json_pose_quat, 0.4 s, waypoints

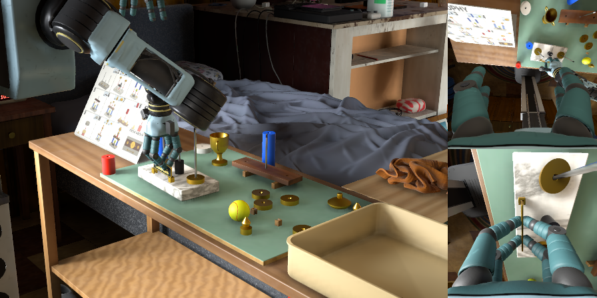R 383 -72 83, 3 3 -100, 99 -13 3, 0, tips 19 -6 130, 19 6 130, -19 6 131, -19 -6 131. L 468 99 442, 0 0 -100, 0 -100 0, 112, tips 19 66 131, 19 -66 131, -19 -66 131, -19 66 131. Base. Camera -629 -1339 654, 66 68 -31, 72 -70 0
{"right": {"position": [0.383, -0.072, 0.083], "rotation": [0.001, -0.752, -0.659, -0.022], "gripper": 0.000, "thumb": [0.019, -0.006, 0.130], "index": [0.019, 0.006, 0.130], "middle": [-0.019, 0.006, 0.131], "ring": [-0.019, -0.006, 0.131]}, "left": {"position": [0.468, 0.099, 0.442], "rotation": [0.000, 1.000, 0.000, -0.001], "gripper": 0.112, "thumb": [0.019, 0.066, 0.131], "index": [0.019, -0.066, 0.131], "middle": [-0.019, -0.066, 0.131], "ring": [-0.019, 0.066, 0.131]}, "base": [0.000, 0.000, 0.000]}

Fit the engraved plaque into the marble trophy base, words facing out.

{"right": {"position": [0.383, -0.071, 0.073], "rotation": [-0.010, -0.752, -0.659, -0.006], "thumb": [0.019, 0.020, 0.112], "index": [0.019, -0.035, 0.093], "middle": [-0.019, -0.035, 0.092], "ring": [-0.019, 0.035, 0.093]}, "left": {"position": [0.468, 0.098, 0.442]}}
